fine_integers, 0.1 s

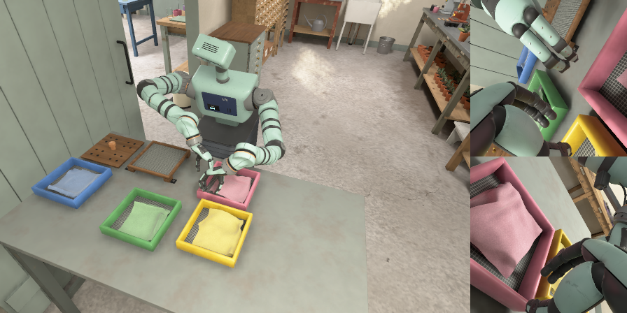R 610 110 109, 25 -6 -97, 25 97 1, 32, tips 12 17 104, 17 62 105, 3 62 105. L 691 178 109, 34 -6 -94, -1 100 -7, 32, tips 13 -18 105, 18 -62 106, 3 -62 105. Base. Camera 1351 465 858, -74 -22 -63, -32 95 4
60963,11036,10891,3646,28566,-407,3178,1245,1729,10406,1744,6171,10543,348,6163,10536,69112,17813,10905,-385,27936,-967,3152,1261,-1760,10451,1753,-6165,10554,297,-6179,10548,0,0,0

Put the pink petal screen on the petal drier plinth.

59806,11011,10426,2921,28815,-220,3207,1257,1695,10408,1740,6182,10541,351,6199,10531,66277,20642,10400,-249,28372,-786,3198,1270,-1721,10452,1751,-6181,10552,299,-6195,10545,-1,1,1
